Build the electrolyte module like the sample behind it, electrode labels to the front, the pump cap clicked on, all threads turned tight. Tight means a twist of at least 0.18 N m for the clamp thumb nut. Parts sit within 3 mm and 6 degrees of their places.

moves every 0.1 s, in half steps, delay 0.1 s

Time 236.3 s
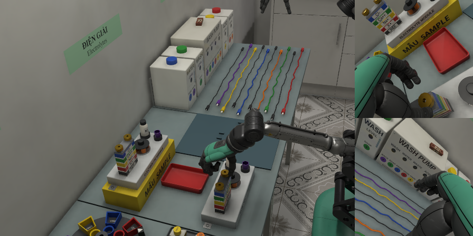C533 R600645673500600499407501536096t515488623i521606624m504606625r487607622l472604602e686647685 L514692466501600500593499463040t518486625i524431625m506430625r490460566l478461560e615665452

Lt496490498
L502496501t499495499
Lt503502500
Lt504504501
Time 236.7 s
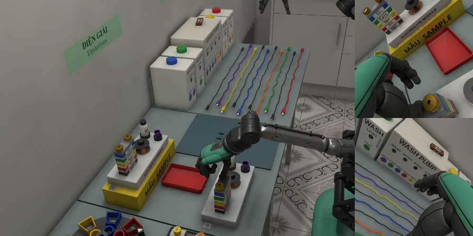C533 R599645673501600499407501536096t515488623i521606624m504606625r487607622l472604602e686647684 L512693466501600500593499462026t511471623i524431625m506430625r490460566l478461560e614665452

Lt503505501
L507500498t503504501
L537498479t503504501
L564498463
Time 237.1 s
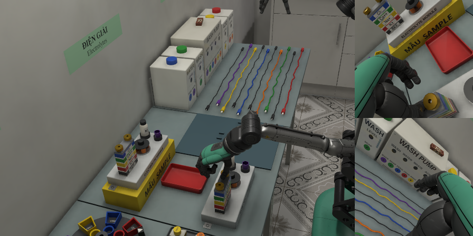C533 R599645673501600499407501536096t515488623i521606624m504606625r487607622l472604602e686647684 L513693465501600500593499462030t514475624i524431625m506430625r490460566l478461560e617666451

L552498468
L522498487t499499500
hold
Li500505500
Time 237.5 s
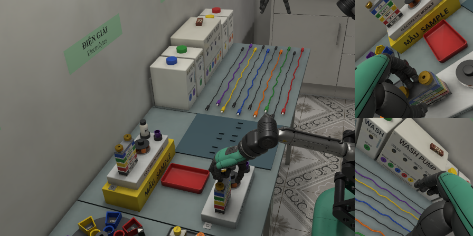C533 R599645673501600499407501536096t515488623i521606624m504606625r487607622l472604602e686647684 L521693460500600500593500463034t516478625i524426626m506430625r490460566l478461560e623666447

L502498507i500506500
L506498524
L510500546i500506499
L523500559i501507499
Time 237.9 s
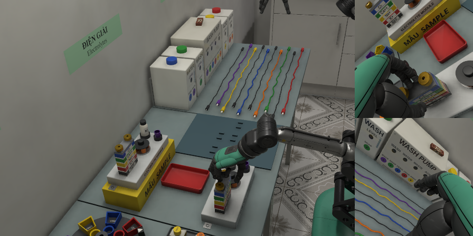C533 R599645672501600499407501536096t515488623i521606624m504606625r487607622l472604602e686647684 L521693461500600500593500464033t515477625i522425626m506430625r490460566l478461560e624666446

L528500559i501512498
L490498545i501511498
L444498528i501501500m501509499
L443500498i500496501
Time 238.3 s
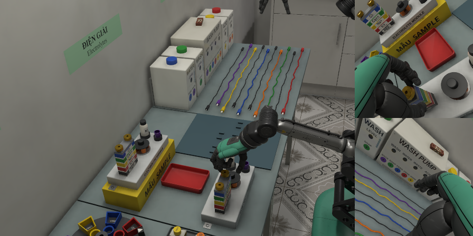C533 R600645673500600499407501536096t515488623i521606624m504606625r487607622l472604602e686647685 L521692472500600500593500463029t515477625i524435625m506429625r490460566l478461560e619666449

L471504472m500501500
L482500460
L483500456t491496499m500499500
L512502450t490492499m500499500
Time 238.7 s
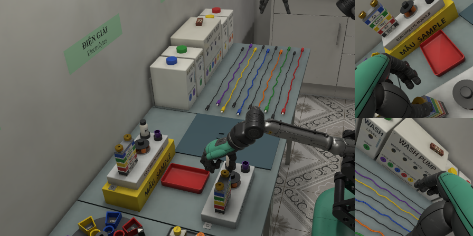C533 R599645673501600499407501536096t515488623i521606624m504606625r487607622l472604602e686647685 L515692469501600500593499463037t525483625i523431626m506431625r490460566l478461560e616666451

L545504454t489486498
L549502490t497494499
L531496532t500499500
L526496555t502502501i501504499
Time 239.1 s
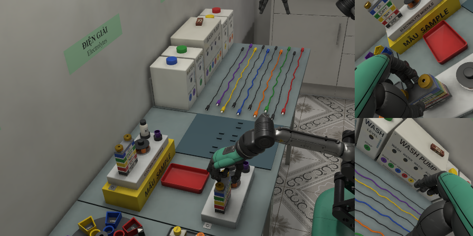C533 R599645672501600499407501536096t515488623i521606624m504606625r487607622l472604602e686647684 L520693461500600500593500463030t513474624i523427626m506430625r490460566l478461560e623666447

L526498555i501509498
L489498543t501501500i500508498
L445498529i500502500m500509498
L445500500i500499501m500504499
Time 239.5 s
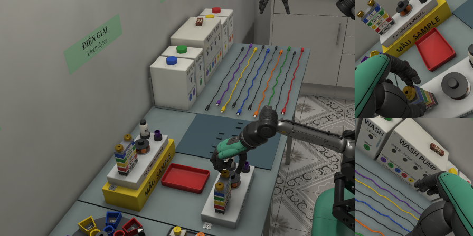C533 R599645673501600499407501536096t515488623i521606624m504606625r487607622l472604602e686647685 L522693471500600500593500463031t514476625i524431625m506427626r490460566l478461560e623666447

L473504474m500501500
L482500460i500499500
L479502460t492496499m500499500
L498502466t487494499
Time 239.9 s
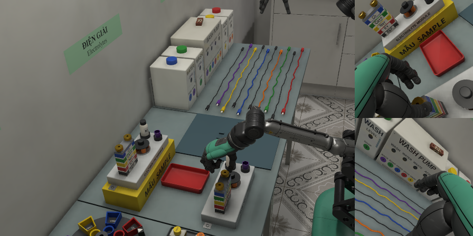C533 R599645674500600499407501536096t515488623i521606624m504606625r487607622l472604602e686647685 L515692469501600500593499462035t526481625i524431626m506431625r490460566l478461560e616666451

L522508472499496502500t484490499
L526512491500478506500t487489499
L519504514502454510500t495495499
L513498519501426508500t501500500
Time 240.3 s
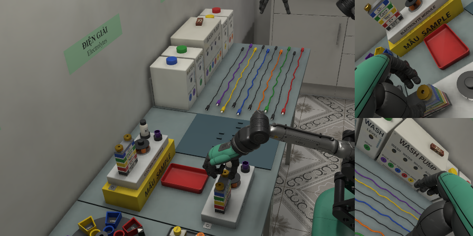C533 R599645672501600499407501536096t515488623i521606624m504606625r487607622l472604602e686648684 L517693465500600500595500469029t513475624i524430625m506430625r490460566l478461560e621666448

L506496511500406506500t503503500
L500498503500392503500t504503501
L497500500500388500500
L498500499500418500500e454498526
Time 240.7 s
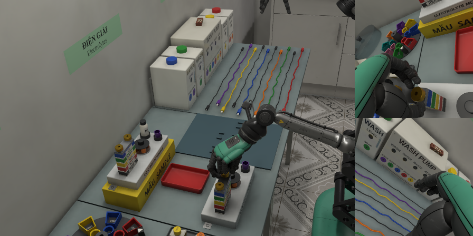C533 R599645673500600499407501536096t515488623i521606624m504606625r487607622l472604602e686647684 L519693467495600498596505529030t514476624i524430625m506430625r490460566l478461560e623667447

hold
L501496498t500499500
L501498498498500499500
L500500500
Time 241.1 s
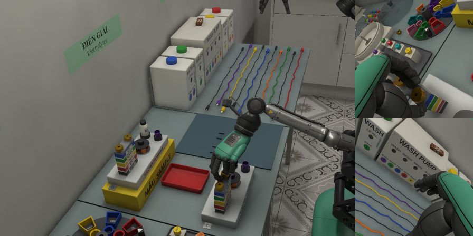C533 R599645673501600499407501536096t515488623i521606624m504606625r487607622l472604602e686647684 L519693467496600497579505561031t515476625i524430625m506430625r490460566l478461560e617666450

L499500502500500500500t500498500i500502500m500501500
Lt500494500i500505500m500504500
hold
Lt500499500i500505500m500505500
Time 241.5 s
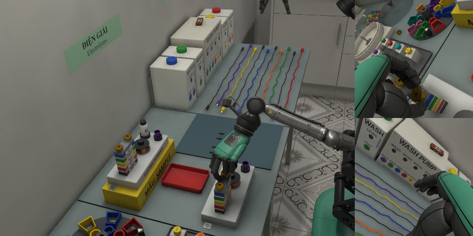C533 R599645673501600499407501536096t515488623i521606624m504606625r487607622l472604602e686647684 L518693467496600497579505561027t515475625i524432625m506431625r490460566l478461560e617666450

Li500505500m500505500
Lt500501499i500505500
Li500505500m500505500
Lt500494499i500502500m500501500
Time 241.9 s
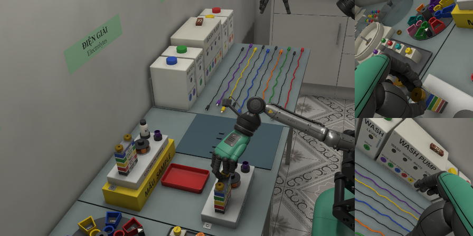C533 R599645673501600499407501536096t515488623i521606624m504606625r487607622l472604602e686647684 L519693467496600497579505561022t515475625i524438626m506437625r490460566l478461560e617666450

Lt501482496i499506498m500505498r500500498l501500498
Lt502471491i498511495m499510495r500500497
Lt503468488i497514494m499514493l501500497
L501500498500516500500r500500497
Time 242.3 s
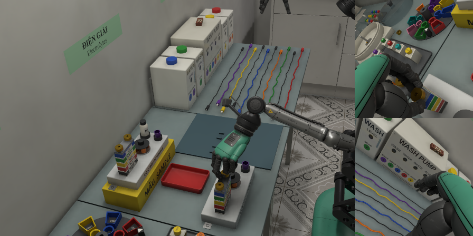C533 R599645673501600499407501536096t515488623i521606624m504606625r487607622l472604602e686647684 L519693467496600497579505561017t515471624i524440625m506438625r490460564l479461558e617666451

L500500497500536500500t503469488i497515494m500515493r500500497l501500497
L501500496500550500500
L501500496500552500500t501469488r500500497l500500498
L500500497500552500500t499469488l500500498
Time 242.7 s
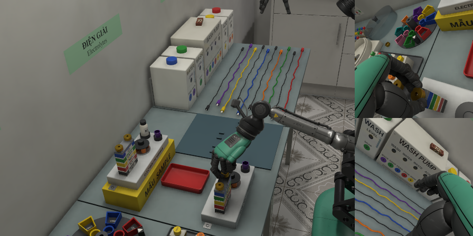C533 R599645673501600499407501536096t515488623i521606624m504606625r487607622l472604602e686647684 L519693467496600498594505535016t520471624i524440625m507439625r490460560l479461555e622666447

L500500497500552500500
L500500497502536501500t495469488i497516494m499513494r500499498l500499498
L500500497502516501500
hold
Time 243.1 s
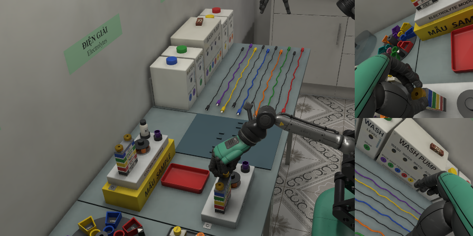C533 R599645673501600499407501536096t515488623i521606624m504606625r487607622l472604602e686647684 L519693467495600500599505511015t521471624i524440625m506440624r490459558l479460553e624666446

Lt493470487r499499499l500499499
L500500497500502500500
L500500497500520500500
L500500497500542500500t492470488m500512494r500499499l500499499
L498500499500554500500
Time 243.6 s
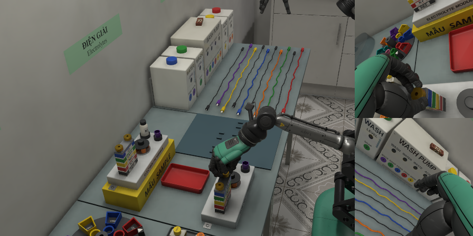C533 R599645673501600499407501536096t515488623i521606624m504606625r487607622l472604602e686647684 L519693467495600500600505506015t521470624i524440625m506440625r490458557l478459551e625666446

L497500497500556500500t490470488r500499499
L498498499499540502500
L499498502499520502500
hold
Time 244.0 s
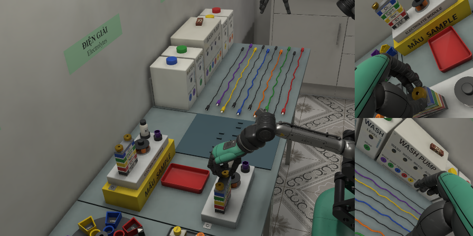C533 R599645673501600499407501536096t515488623i521606624m504606625r487607622l472604602e686647684 L519693467496600501596504472016t519471625i524439626m506441624r490458556l478458551e624666446

hold
Lt494473490i498514495m500509496
L500496500t496489497i499506498m500504498
Lt500501500i500499500m500499500
L500494500t500501500
L502476501t500501500i500499500m500498500
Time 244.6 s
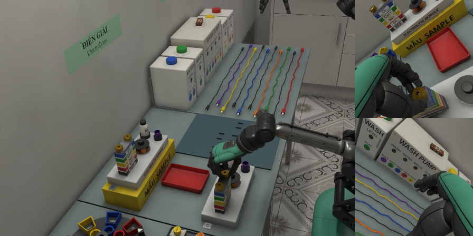C533 R599645673501600499407501536096t515488623i521606624m504606625r487607622l472604602e686647684 L519693467495600501595505470018t519473625i524438626m506441624r490457556l478458551e624666446

L506456500t499501500i500498500m500498500
L521440494500504497500t499503500i500495500m500495500
L538432490500506494500t498508500i500490500m500489501r500502503l500501501
L553428488500508494500t498512500i500486500m500485501r500502506l501502505
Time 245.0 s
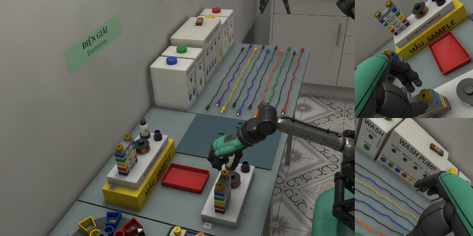C533 R599645673501600499407501536096t515488623i521606624m504606625r487607622l472604602e686647684 L520685467496600501595504469023t518475625i524435626m506437625r490457556l478458551e623666447

L560430486497508495500t498509499m500487500r500501505l500502504
L550444488497508495500m500492500r500500503l501502506
L535462491t498502500r500500502
L517482496500502497500r500500502l501500504
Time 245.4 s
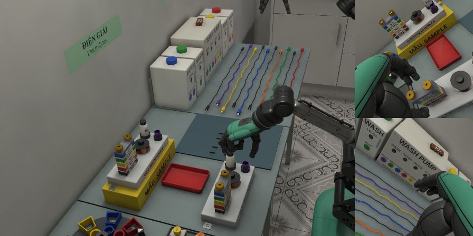C533 R599645673501600499407501536096t515488623i521606624m504606625r487607622l472604602e686647684 L531671464499600500593501464048t516485624i524422626m506422625r490459561l478461556e625664446

Lt499500500r500500502l500500502
Lr500500502
Lr500500502
Lr500500502
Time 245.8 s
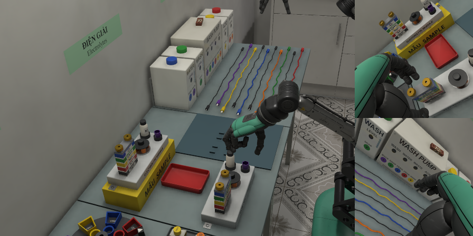C533 R599645673501600499407501536096t515488623i521606624m504606625r487607622l472604602e686647684 L533669463500600500593499463050t515486624i524421626m506421625r490459564l478461559e625664446

hold
hold
hold
hold
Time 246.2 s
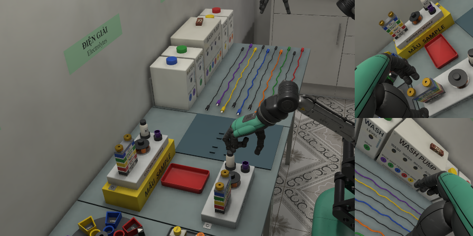C533 R599645673501600499407501536096t515488623i521606624m504606625r487607622l472604602e686647684 L533669463501600500593499463049t515486624i524421626m506421625r490459566l478461559e625664446

hold
hold
hold
hold
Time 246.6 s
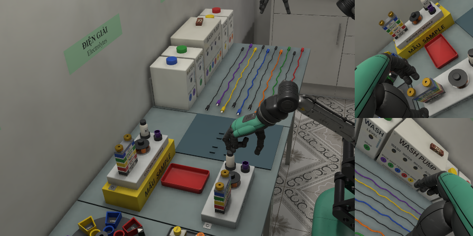C533 R599645673501600499407501536096t515488623i521606624m504606625r487607622l472604602e686647684 L533669464501600500593499463049t515486624i524421626m506421625r490459566l478461559e625664446

done
